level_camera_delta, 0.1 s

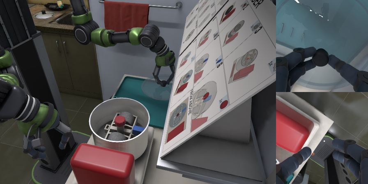R -238 474 333, 0 100 0, -91 0 -40, 35, tips 0 -27 145, 12 25 146, -12 25 146. L 128 569 774, 4 99 -16, 99 -2 12, 16, tips 0 17 144, 12 -18 146, -12 -16 146. Base. Camera 1556, 0 63 77, 100 0 0

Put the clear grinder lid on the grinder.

R500500500t500501500i500500500m500500500 L462454459493499503485t500475488i500524490m500521491 B500500500
